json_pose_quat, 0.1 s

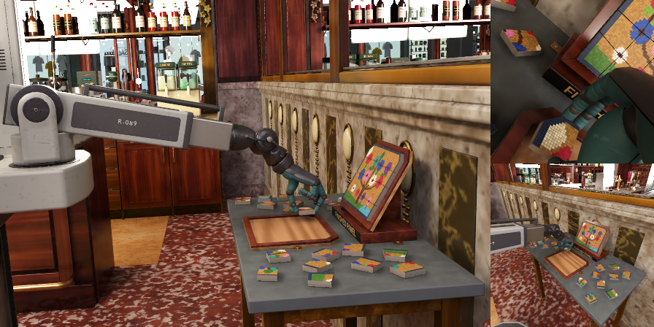R 722 76 42, 4 0 -100, 99 -11 4, 40, tips 15 17 122, 24 72 123, 6 72 123, -8 28 64, -17 31 57. Base. Camera 319 -1303 410, 16 97 -16, 98 -17 -4
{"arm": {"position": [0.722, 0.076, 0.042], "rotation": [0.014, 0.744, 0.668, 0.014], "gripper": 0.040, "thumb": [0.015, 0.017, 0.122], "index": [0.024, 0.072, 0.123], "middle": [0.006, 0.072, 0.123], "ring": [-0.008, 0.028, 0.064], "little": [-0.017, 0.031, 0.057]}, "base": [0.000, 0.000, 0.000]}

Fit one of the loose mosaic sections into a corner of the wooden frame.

{"arm": {"position": [0.723, 0.076, 0.033], "rotation": [0.015, 0.744, 0.668, 0.015], "gripper": 0.025, "thumb": [0.018, 0.037, 0.117], "index": [0.023, 0.061, 0.121], "middle": [0.006, 0.062, 0.120], "ring": [-0.008, 0.028, 0.063], "little": [-0.016, 0.031, 0.058]}}
